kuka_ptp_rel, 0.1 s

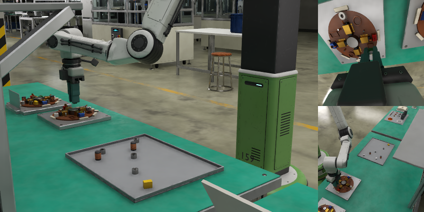R joints 1 24 62 87 -21 -98 -62, 600 -355 61, 0 0 -100, -2 -100 0, 14. Torso joints 603. Base. Camera 1264 1004 411, -60 -76 -25, -78 62 -1

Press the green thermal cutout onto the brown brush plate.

GRIP(0.2)
